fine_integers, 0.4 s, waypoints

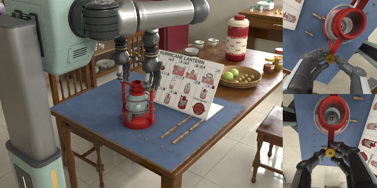R 470 -100 236, 0 0 -100, 99 16 0, 20, tips 0 -18 147, 23 8 146, 0 19 147, -23 8 146. L 467 82 235, 0 0 -100, -90 -43 0, 20, tips 0 20 145, 23 -8 147, 0 -18 146, -23 -9 147. Base. Camera -575 -951 863, 68 59 -44, 65 -76 -3
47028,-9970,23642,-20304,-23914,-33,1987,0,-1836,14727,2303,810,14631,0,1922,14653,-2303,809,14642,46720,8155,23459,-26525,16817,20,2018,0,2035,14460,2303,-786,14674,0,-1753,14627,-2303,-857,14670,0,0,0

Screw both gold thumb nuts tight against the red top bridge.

47001,-9886,23659,-19888,-24298,-9,2188,0,-1965,14759,2303,960,14631,0,2040,14639,-2303,959,14642,46578,7976,23524,-26828,16347,45,2242,0,2185,14459,2303,-936,14674,0,-1810,14716,-2303,-1007,14670,9,13,1
